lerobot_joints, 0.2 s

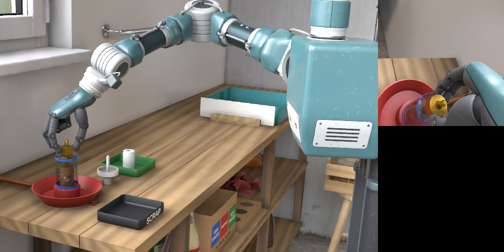R joints 109 46 -120 101 75 -42 41, 603 -123 128, 1 -1 -100, 91 40 1, 25, tips 14 27 124, 24 68 125, 6 67 124, -10 43 56, -22 42 51. Torso joints 622. Base. Camera 306 1106 502, 1 -97 -25, -100 -2 4
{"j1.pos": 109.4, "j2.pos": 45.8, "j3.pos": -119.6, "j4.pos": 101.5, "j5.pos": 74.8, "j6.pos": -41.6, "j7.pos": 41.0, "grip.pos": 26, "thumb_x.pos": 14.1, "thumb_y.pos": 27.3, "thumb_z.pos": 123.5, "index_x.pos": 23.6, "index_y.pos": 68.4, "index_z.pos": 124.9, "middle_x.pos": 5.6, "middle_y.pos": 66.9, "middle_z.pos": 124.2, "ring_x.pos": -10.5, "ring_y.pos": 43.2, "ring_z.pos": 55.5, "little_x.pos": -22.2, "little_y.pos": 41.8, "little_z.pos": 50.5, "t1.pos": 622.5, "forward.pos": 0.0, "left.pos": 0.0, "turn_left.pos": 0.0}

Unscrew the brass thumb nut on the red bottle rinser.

{"j1.pos": 106.2, "j2.pos": 47.2, "j3.pos": -116.0, "j4.pos": 96.3, "j5.pos": 93.7, "j6.pos": -38.1, "j7.pos": 7.6, "grip.pos": 11, "thumb_x.pos": 18.0, "thumb_y.pos": 50.1, "thumb_z.pos": 115.7, "index_x.pos": 22.8, "index_y.pos": 58.0, "index_z.pos": 122.0, "middle_x.pos": 5.7, "middle_y.pos": 57.4, "middle_z.pos": 120.6, "ring_x.pos": -10.8, "ring_y.pos": 43.6, "ring_z.pos": 55.3, "little_x.pos": -21.8, "little_y.pos": 41.8, "little_z.pos": 50.5, "t1.pos": 622.4, "forward.pos": 0.0, "left.pos": 0.0, "turn_left.pos": 0.0}
